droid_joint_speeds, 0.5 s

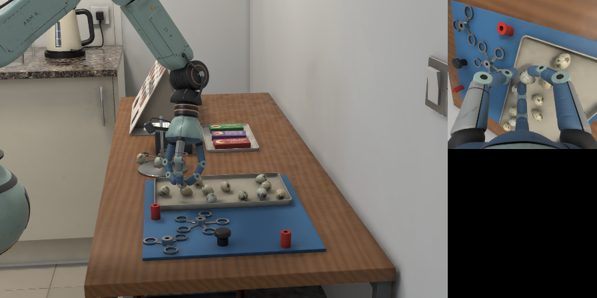R joints 12 39 102 -26 50 -39, 405 -185 73, -30 -30 -91, 63 66 -42, 22, tips 0 -17 145, 18 9 146, -18 9 146. Torso joints 291. Base. Camera -391 -1524 637, 54 79 -30, 82 -57 -1

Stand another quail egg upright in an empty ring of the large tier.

[-0.74, -0.04, 0.17, -0.46, 0.58, 0.31, 0.95, 0.000, 0.000, 0.000, 0.000, 0.000, 0.000, 0.000, 0.000, 0.000, 0.000, 0.000, 0.000, 0.000]
